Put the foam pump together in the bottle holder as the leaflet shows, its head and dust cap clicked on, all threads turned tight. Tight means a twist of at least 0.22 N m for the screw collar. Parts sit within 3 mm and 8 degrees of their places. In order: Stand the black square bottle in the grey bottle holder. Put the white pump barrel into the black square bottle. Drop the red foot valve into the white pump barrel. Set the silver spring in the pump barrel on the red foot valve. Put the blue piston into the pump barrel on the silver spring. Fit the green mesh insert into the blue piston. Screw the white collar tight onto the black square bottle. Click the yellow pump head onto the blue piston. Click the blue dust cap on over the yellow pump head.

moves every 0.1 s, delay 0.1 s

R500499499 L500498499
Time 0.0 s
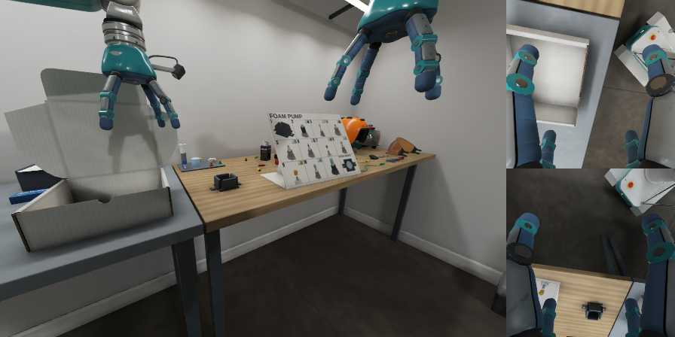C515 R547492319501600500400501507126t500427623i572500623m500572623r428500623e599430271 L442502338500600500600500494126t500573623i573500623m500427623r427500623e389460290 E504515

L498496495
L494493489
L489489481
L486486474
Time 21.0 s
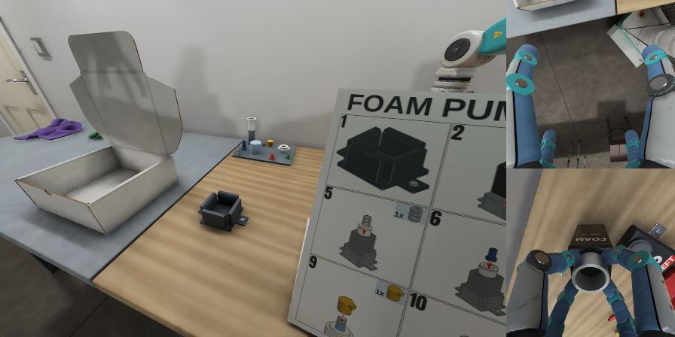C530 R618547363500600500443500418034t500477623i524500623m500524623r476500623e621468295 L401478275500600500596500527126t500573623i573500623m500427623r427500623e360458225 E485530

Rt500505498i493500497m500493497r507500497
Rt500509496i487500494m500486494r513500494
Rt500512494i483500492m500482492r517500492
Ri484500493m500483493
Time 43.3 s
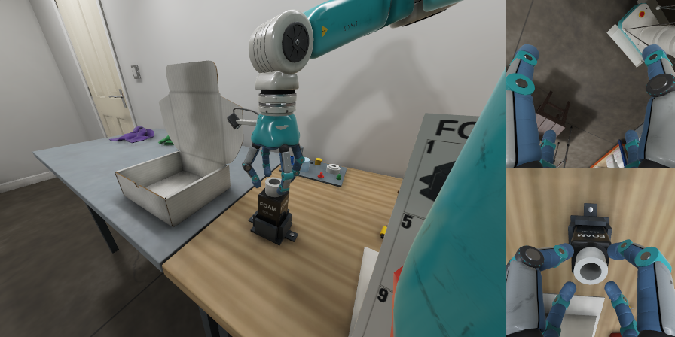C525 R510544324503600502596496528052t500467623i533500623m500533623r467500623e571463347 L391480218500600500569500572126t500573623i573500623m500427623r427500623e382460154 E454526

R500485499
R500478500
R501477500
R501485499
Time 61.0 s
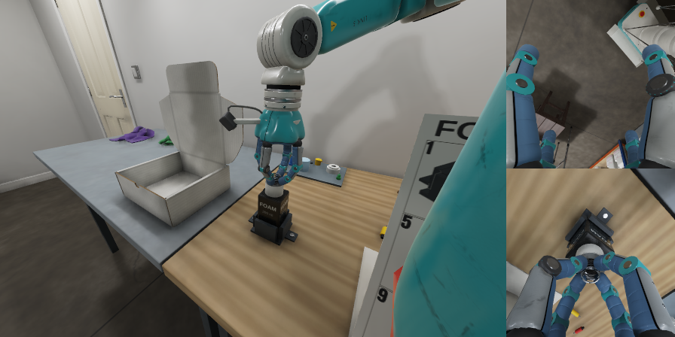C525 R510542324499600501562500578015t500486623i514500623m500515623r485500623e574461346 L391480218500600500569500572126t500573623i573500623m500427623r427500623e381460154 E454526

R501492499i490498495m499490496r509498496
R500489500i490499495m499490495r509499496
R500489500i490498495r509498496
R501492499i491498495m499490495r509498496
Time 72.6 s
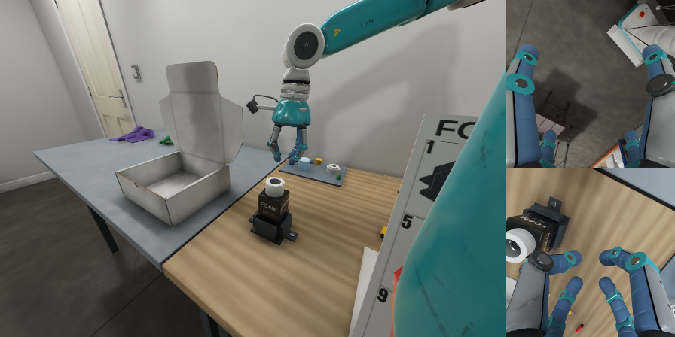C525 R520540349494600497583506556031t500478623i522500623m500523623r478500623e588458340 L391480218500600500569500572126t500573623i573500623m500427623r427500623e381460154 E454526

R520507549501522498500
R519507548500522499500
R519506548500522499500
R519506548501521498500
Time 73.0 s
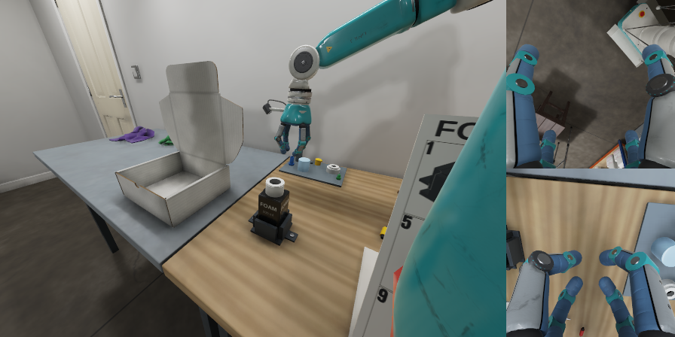C525 R529544373496600499598504522031t500478623i522500623m500523623r478500623e588460340 L391480218500600500569500572126t500573623i573500623m500427623r427500623e381460154 E454526

R519507548500521498500
R519509548500520498500
R519512546500518499500
R516516539500515499500
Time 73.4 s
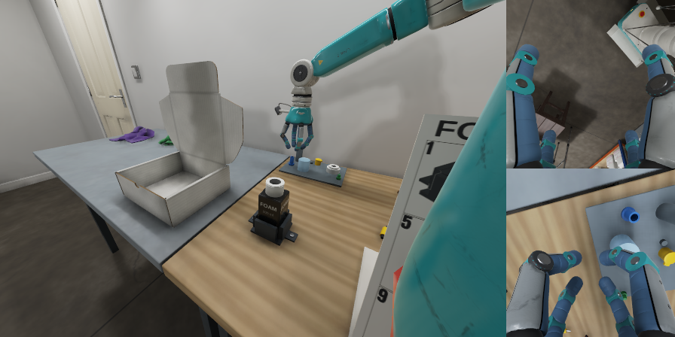C525 R537548391499600499600501495031t500478623i522500623m500523623r478500623e584464343 L391480218500600500569500572126t500573623i573500623m500427623r427500623e382460154 E454526

R513520530501512499500
R508521519501508499500
R504519509500505500500
R501513503
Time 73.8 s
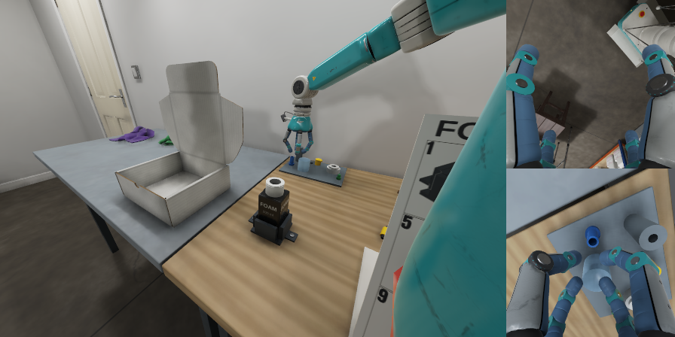C525 R541558403500600499598500479031t500478623i522500623m500523623r478500623e575473347 L391480218500600500569500572126t500573623i573500623m500427623r427500623e382460154 E454526

hold
hold
R501498499
hold
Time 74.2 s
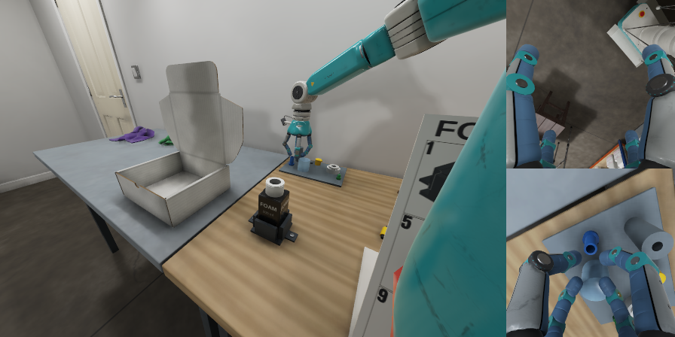C525 R541560403500600499598500479031t500478623i522500623m500523623r478500623e575474347 L391480218500600500569500572126t500573623i573500623m500427623r427500623e382460154 E454526

hold
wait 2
R500492500500498500500
R499487502501496500500e498492500
R495490507501493500500
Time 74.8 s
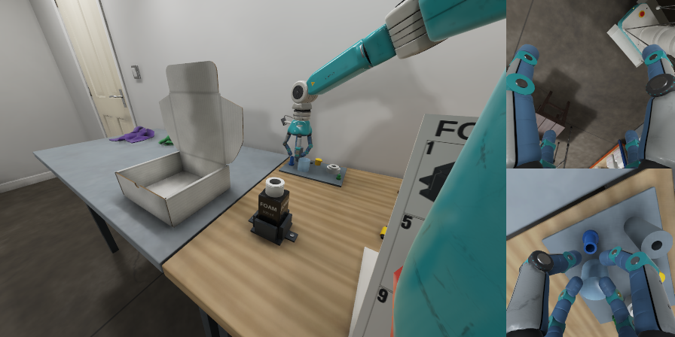C525 R541558404500600500598500481031t500478623i522500623m500523623r478500623e575472347 L391480218500600500569500572126t500573623i573500623m500427623r427500623e381460154 E454526

R492497511500490500500
R494506509500492500500
R498510504500496500500
R501507500
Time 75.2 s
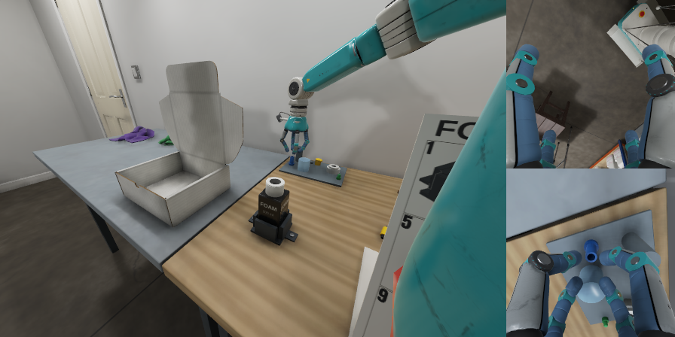C525 R539557407500600500600500491031t500478623i522500623m500523623r478500623e570475348 L391480218500600500569500572126t500573623i573500623m500427623r427500623e382460154 E454526

hold
hold
hold
R500505500t500505500i495500500m500495500r504500500
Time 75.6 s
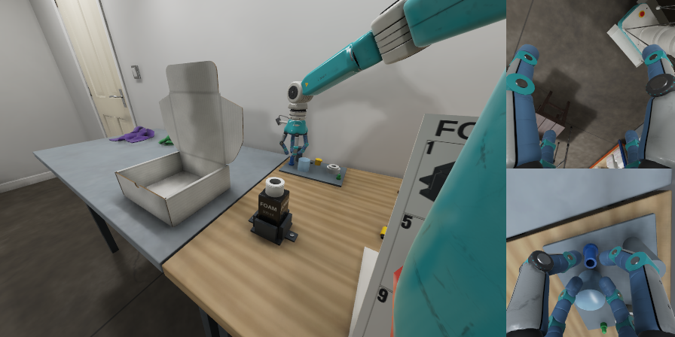C525 R539560407500600500600500492031t500478623i522500623m500523623r478500623e569476349 L391480218500600500569500572126t500573623i573500623m500427623r427500623e382460154 E454526

R500511500
R500513500t500505500i495500500m500495500
R500510500t500505500i494500500m500495500r504500500
R500505499t500505500i495500500m500495500r504500500
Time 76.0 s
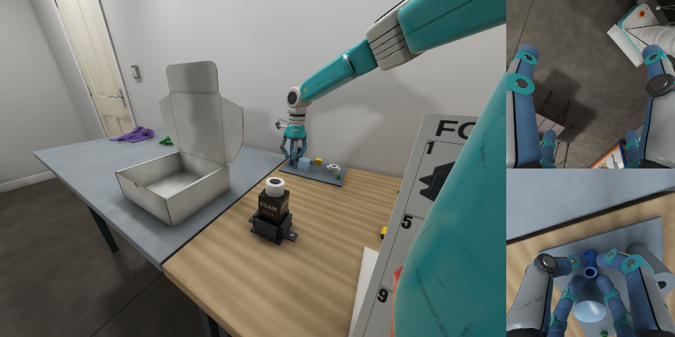C525 R539564407500600500600500492021t500483623i517500623m500518623r482500623e568479349 L391480218500600500569500572126t500573623i573500623m500427623r427500623e382460154 E454526

Rt500505500i494500500m500495500r504500501
Rt500505500i494500500m500494500r504500501
Rt500505500i494500500m500494500r505500500
Rt500500499i499500499m500499499r506500499
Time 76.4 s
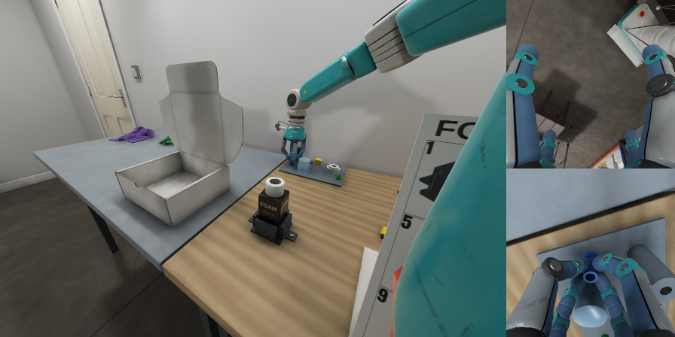C525 R539565407500600500600500492012t500488624i512500624m500514624r486500624e567480349 L391480218500600500569500572126t500573623i573500623m500427623r427500623e381460154 E454526

Rt500503499i496500498m500496498r503500499
R501499500t500507496i490500495m500491495r507500496
Rt500509496i488500494m500488495r509500495
R500497499t500506497i490500496m500490496r508500496
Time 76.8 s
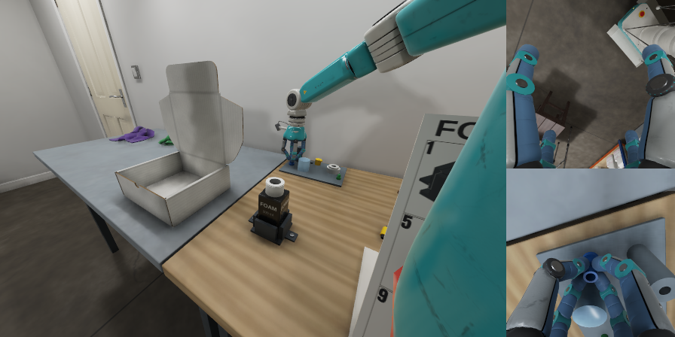C525 R539565408500600500600500492010t500489624i511500624m500513624r487500624e567480349 L391480218500600500569500572126t500573623i573500623m500427623r427500623e381460154 E454526

R500489499t500506497
R500480499
R498470493i491500495
R496465484
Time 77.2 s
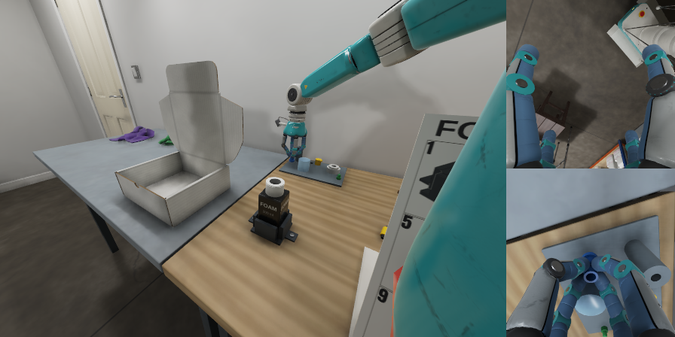C525 R538560407500600500600500492010t500489624i511500624m500513624r487500623e569477349 L391480218500600500569500572126t500573623i573500623m500427623r427500623e382460154 E454526

R492466472
R487470460
R485476453
R484481451t500507497i490500495m500489495r508500496
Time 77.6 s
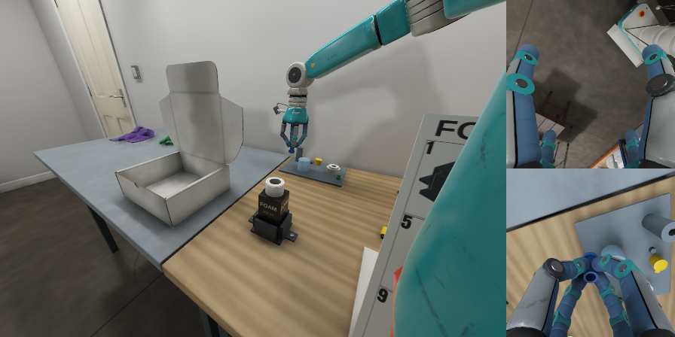C525 R534547394500600500600500492010t500489624i511500624m500513624r487500623e578466345 L391480218500600500569500572126t500573623i573500623m500427623r427500623e381460154 E454526

R484483451t500507496i489500494m500488494r510500495
R484483451t500507497i490500495m500489495r508500496
R483484450t500506497i491500495m501491495
R484484450
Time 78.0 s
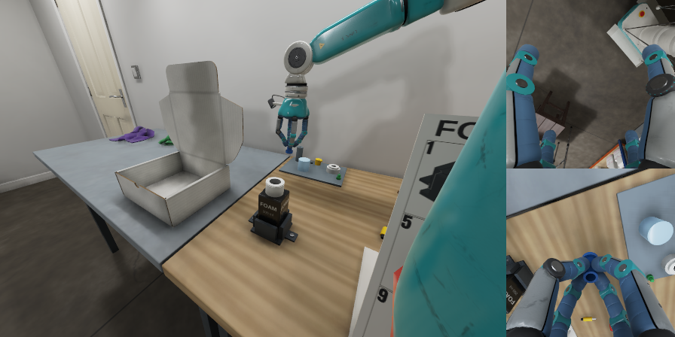C525 R526539370500600500600500492010t500489624i511500624m500512624r487500623e587458341 L391480218500600500569500572126t500573623i573500623m500427623r427500623e381460154 E454526

R484484451i491500496e504490496
R484484451r507500497e500490498
R484484451
R484484451
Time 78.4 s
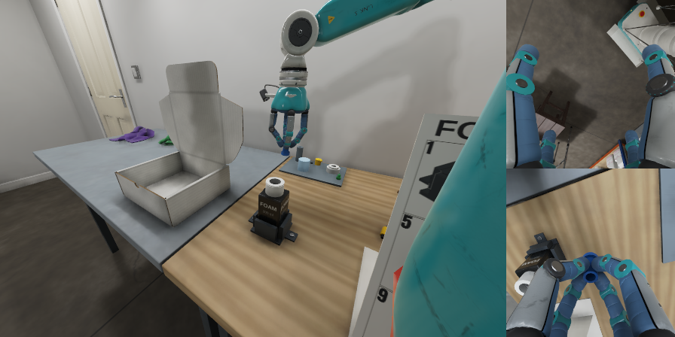C525 R519533351499600500600501492010t500489624i511500624m500513624r487500623e587455340 L391480218500600500569500572126t500573623i573500623m500427623r427500623e381460154 E454526

R484486451500500501500
R485490452
R487500460
R490510470
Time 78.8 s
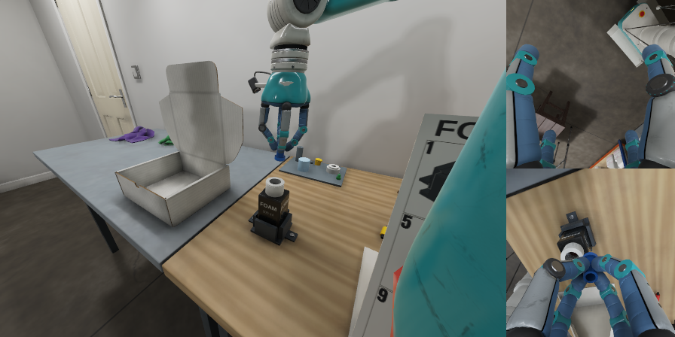C525 R512529331499600501600502492010t500489624i511500624m500513624r487500624e583454341 L391480218500600500569500572126t500573623i573500623m500427623r427500623e381460154 E454526

R494516482499500500500
R498516493
R500510498
hold
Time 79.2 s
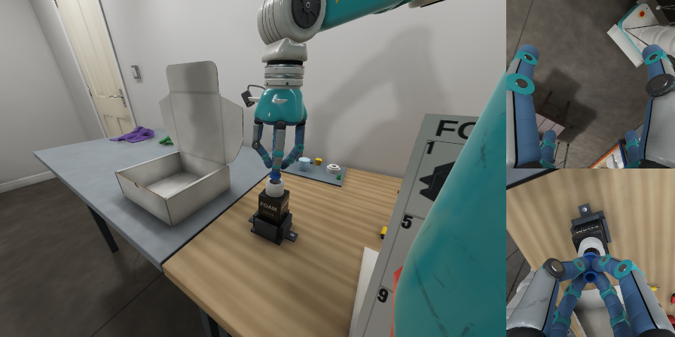C525 R510535324499600500600501492010t500489624i511500624m500513624r487500624e576457345 L391480218500600500569500572126t500573623i573500623m500427623r427500623e381460154 E454526

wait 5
R500499500
hold
hold
hold
R501499500501500500500
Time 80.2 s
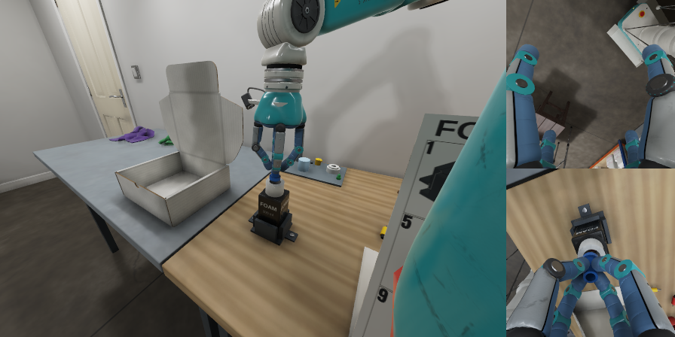C525 R510535324499600500600501492010t500489624i511500624m500513624r487500624e576457345 L391480218500600500569500572126t500573623i573500623m500427623r427500623e381460154 E454526

R501499500502500500500
R501501500
R501503500
R501503500
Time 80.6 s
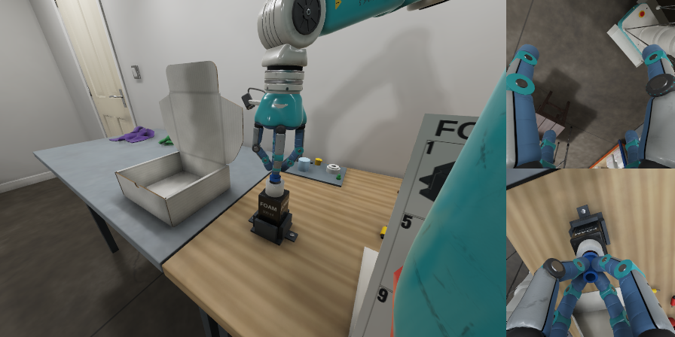C525 R510536325499600502600501492010t500489624i511500624m500513624r487500624e576458345 L391480218500600500569500572126t500573623i573500623m500427623r427500623e381460154 E454526

R500503499
R500505499m501491496e496499501
R501507499
R500504500
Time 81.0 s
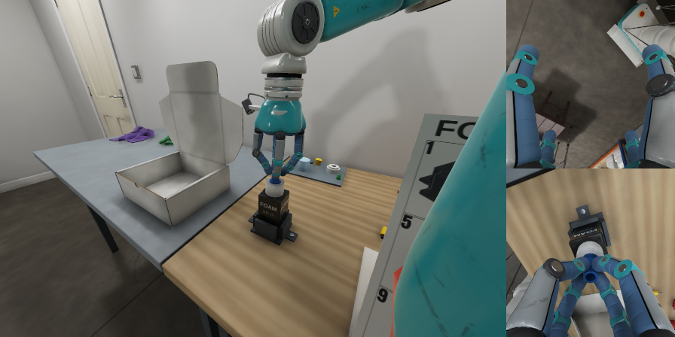C525 R510539324499600502600501492010t500489624i511500624m500513624r487500624e575458345 L391480218500600500569500572126t500573623i573500623m500427623r427500623e381460154 E454526

R501501500
hold
hold
R500499499500499500500t500505498i493500496m501493497r506500497
Rt500502499i497500499m500498499r502500499
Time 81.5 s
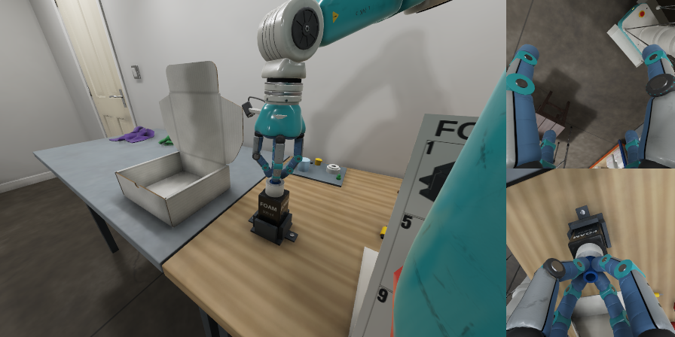C525 R510540325499600502600501492010t500489624i511500624m500513624r487500624e574458346 L391480218500600500569500572126t500573623i573500623m500427623r427500623e381460154 E454526

R500498500500499500500t500499500i501500500m500501500r499500500
R501497500500499500500t500498500i502500500m500502500r498500500
R501490500500500500500t500497500i503500500m500503500r497500500
R502482500500501500500t500496500i504500500m500504500r496500500
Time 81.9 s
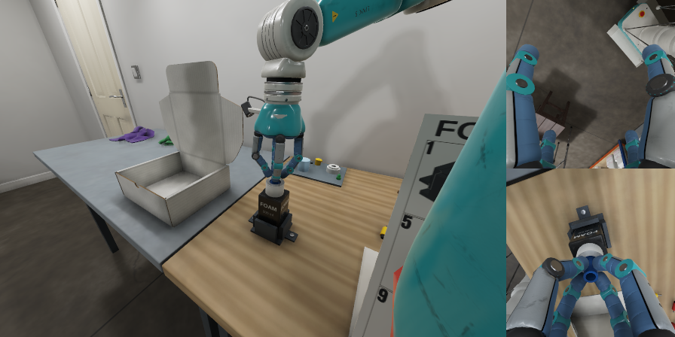C525 R510539324499600502600501494014t500487624i513500624m500515624r485500624e575458345 L391480218500600500569500572126t500573623i573500623m500427623r427500623e381460154 E454526

R506476507500499500500t500493499i508500499m500506499r494500499
R513476515500496500500i506500499m500504499r496500499
R522488526500493500500r498500500
R528502535500490500500t500499500
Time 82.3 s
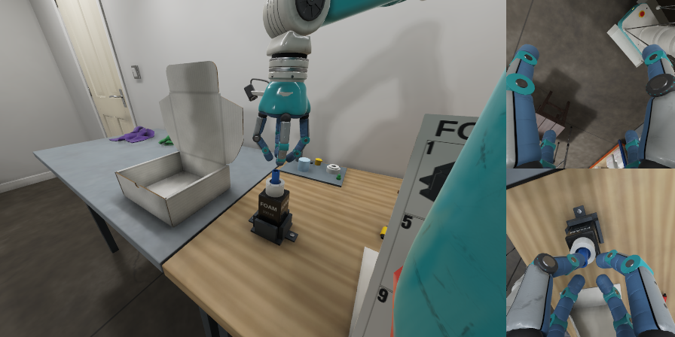C525 R513531328499600502600501496024t500481623i518500623m500519623r481500623e581454342 L391480218500600500569500572126t500573623i573500623m500427623r427500623e382460154 E454526

R530512539500488500500
R530516539500488500500
R530518539500487499500
R530518538501486499500
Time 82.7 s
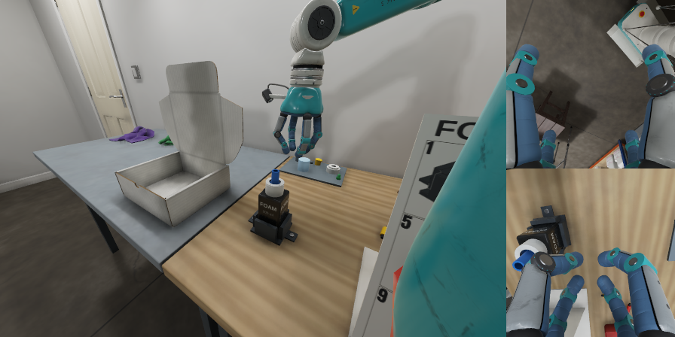C525 R527536346499600500599501514026t500480623i520500623m500520623r480500623e595455335 L391480218500600500569500572126t500573623i573500623m500427623r427500623e381460154 E454526

R531518536501485500500
R533518535500485500500
R534518534500486500500
R535518532501486500500
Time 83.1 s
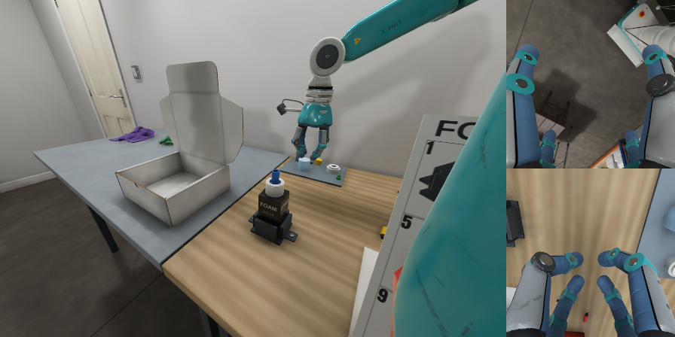C525 R539543360499600500595501532026t500480623i520500623m500520623r480500623e598456333 L391480218500600500569500572126t500573623i573500623m500427623r427500623e381460154 E454526

R538518528501486499500
R541517524500487499500
R543516519500488500500
R543516514501489500500
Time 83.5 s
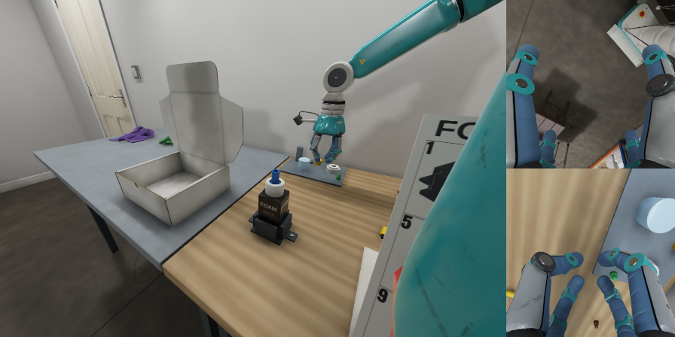C525 R558553373500600500585500552026t500480623i520500623m500520623r480500623e601457332 L391480218500600500569500572126t500573623i573500623m500427623r427500623e381460154 E454526

R537516510501491500500
R529516507500493500500
R518517504500495499500
R508515501
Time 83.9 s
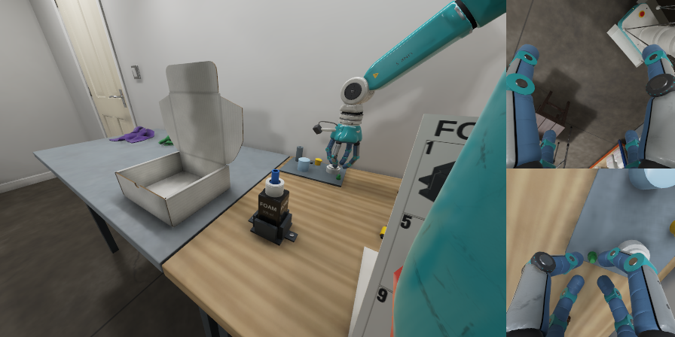C525 R572559377500600500579501562026t500480623i520500623m500520623r480500623e602458331 L391480218500600500569500572126t500573623i573500623m500427623r427500623e381460154 E454526

R502509500500499500500
hold
R500499499
hold
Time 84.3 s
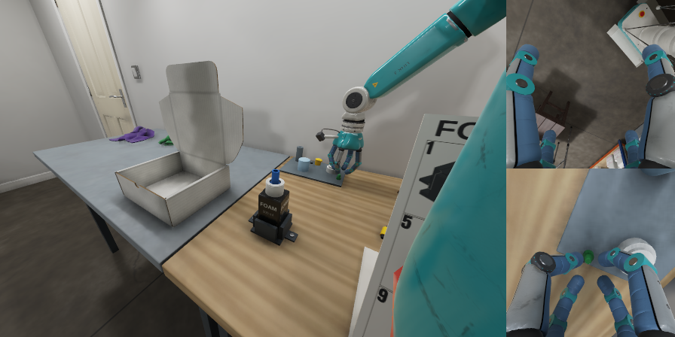C525 R574564378500600500577500564026t500480623i520500623m500520623r480500623e601460333 L391480218500600500569500572126t500573623i573500623m500427623r427500623e381460154 E454526

hold
hold
R499505499t500505500i495500500m500495500r506500500e495501504
R499510498
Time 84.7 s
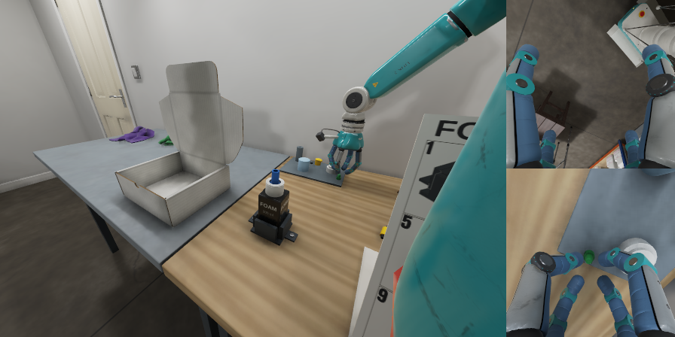C525 R574564378500600500577500564026t500480623i520500623m500520623r480500623e601460333 L391480218500600500569500572126t500573623i573500623m500427623r427500623e381460154 E454526

R498510499t500505500i495500500m500495500r506500500
R500509499t500505500i494500500m500495500r506500500
R500505500t500505500i495500500m500495500r506500500
Rt500505500i494500500m500495500r506500500
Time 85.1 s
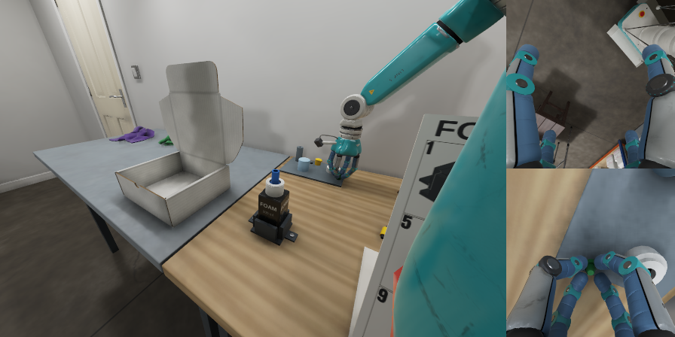C525 R573569377500600500577500564012t500488623i513500624m500513623r488500624e598462335 L391480218500600500569500572126t500573623i573500623m500427623r427500623e381460154 E454526

Rt500505500i494500500m500494500r507500499
Rt500505500i494500500m500494500r507500499
Rt500502499i496500498m500497499r504500498
Rt500505496i491500494m500492495r509500494
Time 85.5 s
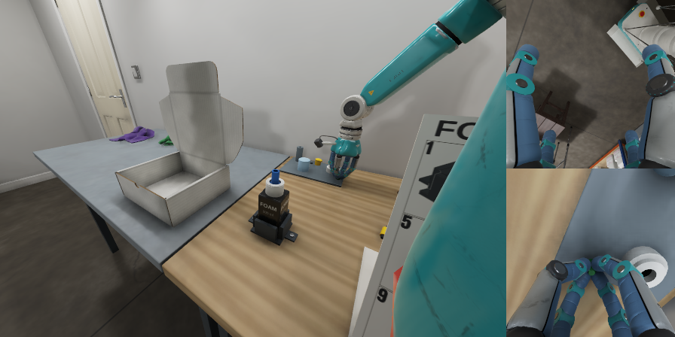C525 R573569377500600500577500564006t500491624i511500625m500510625r491500625e598462335 L391480218500600500569500572126t500573623i573500623m500427623r427500623e381460154 E454526

Rt500506496i489500493m500490494r511500493
Ri490500494m500491494r510500494
Rt500505497
Rm500492495r509500495
